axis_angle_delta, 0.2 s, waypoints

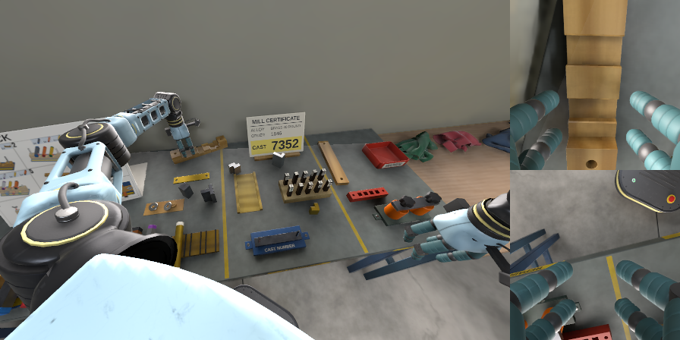R 401 -239 181, 0 0 -100, -40 91 0, 35, tips 18 -26 131, 19 25 131, -19 25 131, -19 -25 131. L 476 590 50, 0 0 -100, -54 -84 1, 57, tips 19 36 131, 19 -37 131, -19 -37 131, -19 36 131. Base. Head 29 50. Camera 121 38 580, 56 31 -76, 48 -88 0

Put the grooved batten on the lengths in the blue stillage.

right position: 0.0 0.0 0.0; gripper: 3.4; thumb: 0.0 0.0 0.0; index: 0.0 0.0 0.0; middle: 0.0 0.0 0.0; ring: 0.0 0.0 0.0
left position: 0.1 0.2 -2.6; rotation: 0.25 -0.34 -0.91 1.0; thumb: 0.0 0.0 0.0; index: 0.0 0.0 0.0; middle: 0.0 0.0 0.0; ring: 0.0 0.0 0.0
base: 0.0 0.0 0.0
